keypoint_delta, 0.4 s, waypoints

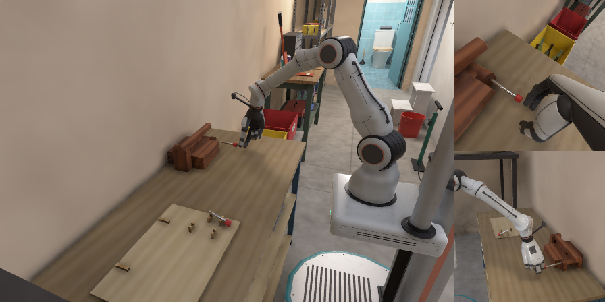R 64 643 1296, -33 86 -40, 21 48 85, 39, tips 22 36 176, 34 96 178, 9 96 178, -14 57 94, -30 56 85. Base. Camera 710, -1 47 88, 100 3 0

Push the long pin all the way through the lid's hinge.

R465494505502498496504503503t500500500i500500500m500500500r500500500l500500500 B500500499
